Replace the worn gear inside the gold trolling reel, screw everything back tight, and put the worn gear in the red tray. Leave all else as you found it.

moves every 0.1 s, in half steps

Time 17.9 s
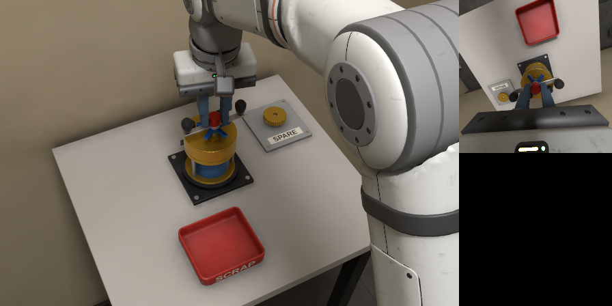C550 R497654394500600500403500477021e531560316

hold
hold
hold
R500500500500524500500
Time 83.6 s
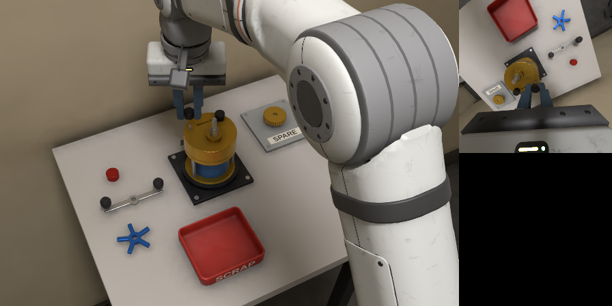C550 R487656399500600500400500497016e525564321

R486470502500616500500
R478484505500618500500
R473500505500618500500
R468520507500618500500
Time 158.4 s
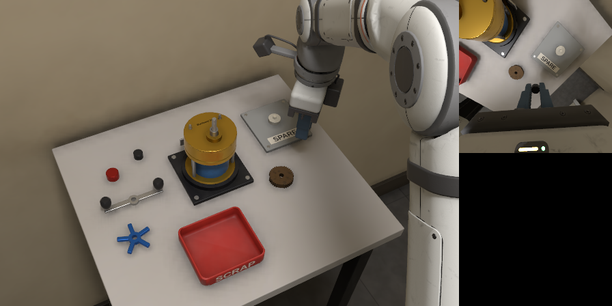C550 R534669405500600500524500597016e544564326

R429444500500386500500
R424452498500386500500
R418462497500388500500
R415470498500388500500
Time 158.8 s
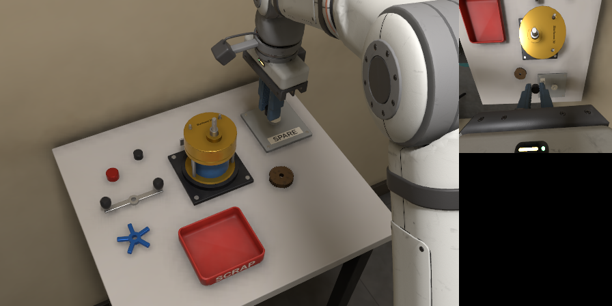C550 R517659405500600500443500582016e538563323

R419480500500386500500
R425492500497386501500
R443506500497386501500
R462516500499394502500
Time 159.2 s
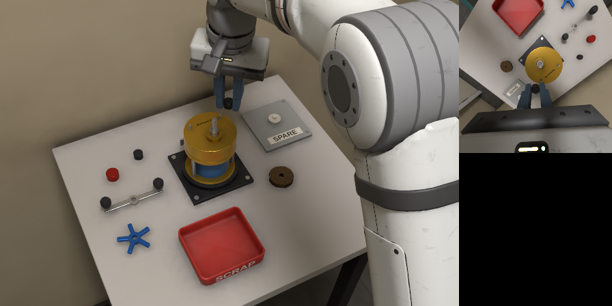C550 R502656405501600499401501511016e531565324

R483520499502434501500
R494516499502476501500
R499508497
hold
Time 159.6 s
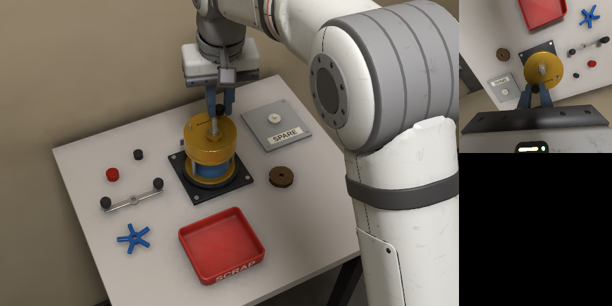C550 R499660405500600500402500482016e530566325

R502500501
hold
hold
hold
R500500500
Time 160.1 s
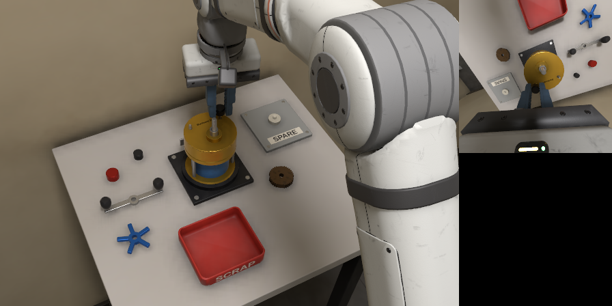C550 R500660405500600500402500482016e530566325

R500504500
R500508500
R500510500
hold
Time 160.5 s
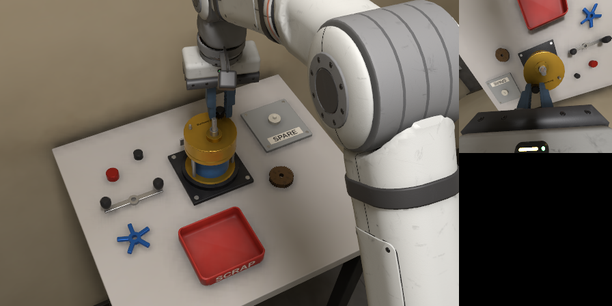C550 R500661405500600500402500482016e530566325

R500504500
hold
hold
R500504500
R500508500500508500500
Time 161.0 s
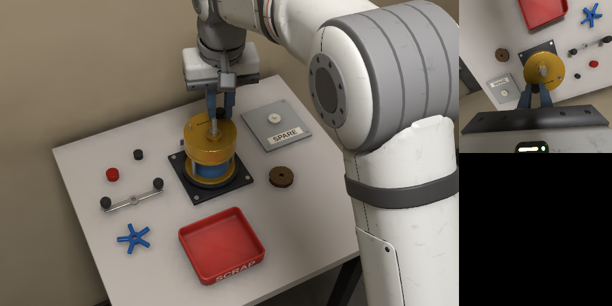C550 R500662405500600500402500482016e530566325

R500508500500546500500
R499504502500588500500
R499504502500610500500
R500504500500614500500
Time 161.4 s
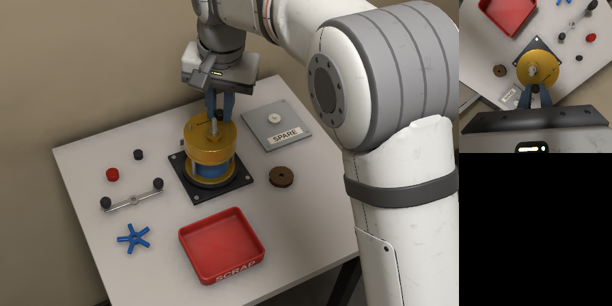C550 R499662404500600500406500535016e529567326

R502504501500614500500
R502504501500614500500
R502504501500616500500
R502504501500616500500
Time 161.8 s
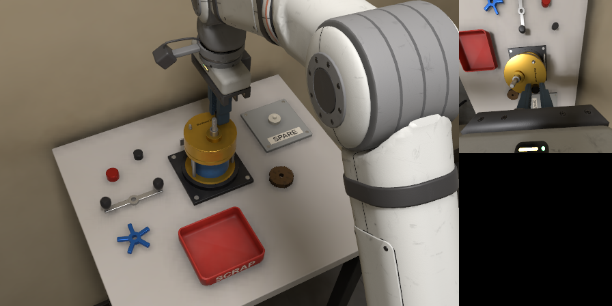C550 R499662405500600500465500593016e530567326

R502504501500614500500
R503504499500614500500
R503504499500616500500
R503504499500616500500
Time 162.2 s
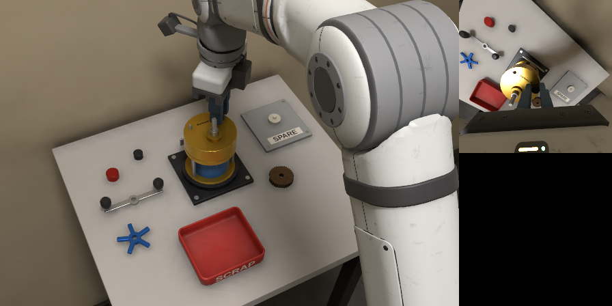C550 R499662405500600500537500593016e530567326

R503504499500614500500
R501504498501614498500
R501504498501614498500
R501504498500614500500
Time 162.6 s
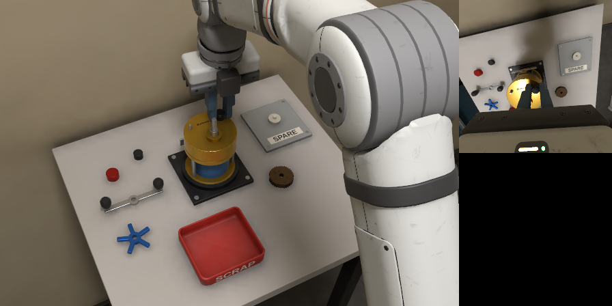C550 R499663405500600500597500524016e530567326

R501504498500616500500
R501504498500616500500
R499504497500614500500
R499504497500614500500
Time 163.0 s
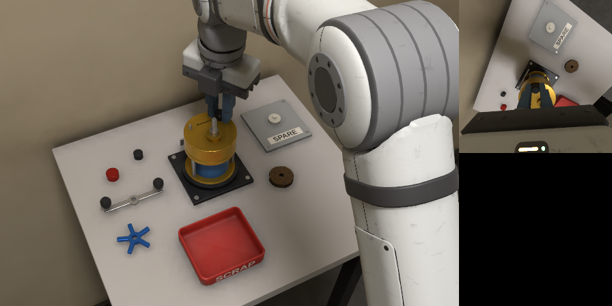C550 R500663405500600500582500443016e530567326

R499504497500614500500
R499504497500616500500
R499504497500616500500
R498504499500614500500
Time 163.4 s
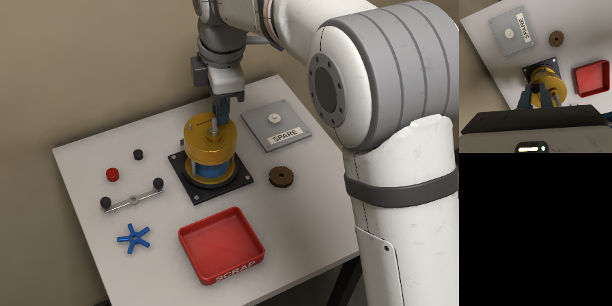C550 R500663405500600500521500402016e530567326

R498504499500614500500
R498504499500614500500
R498504499500614500500
R498504499500608500500
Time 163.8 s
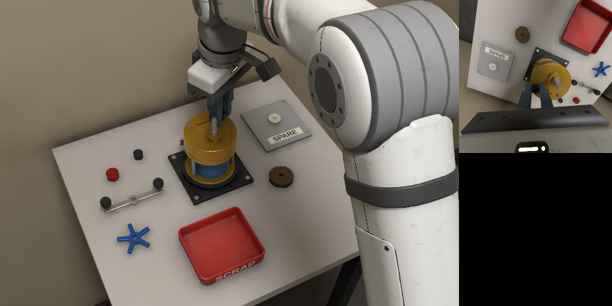C550 R500663405500600500433500425016e530567326

R499504502500568500500
R499504502500526500510
hold
hold
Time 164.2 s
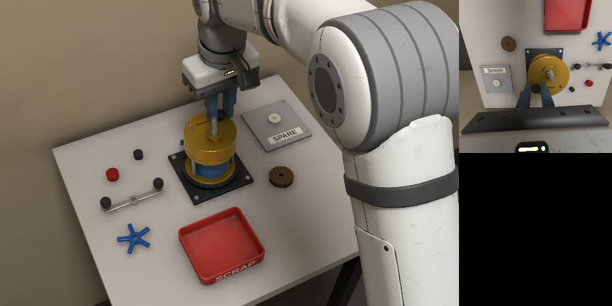C550 R500663405500600500414500449019e530567326

hold
R501498498500492500500
R501500498500450500500
R500500500500406500500
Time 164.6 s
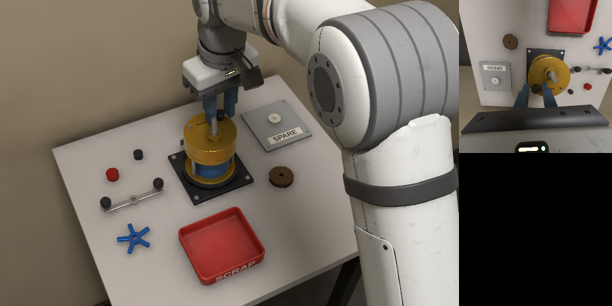C550 R500663405500600500423500437026e530567326

R500498500500384500500
R500498500500380500500
R500500500500380500500
R500500500500380500500
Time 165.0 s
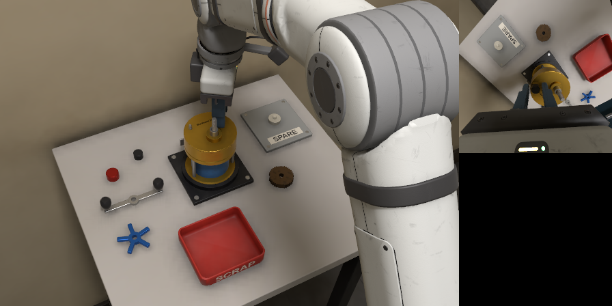C550 R500663405500600500499500400026e529567326

R500500500500380500500
R500498500500380500500
R501498498500380500500
R501500498500380500500
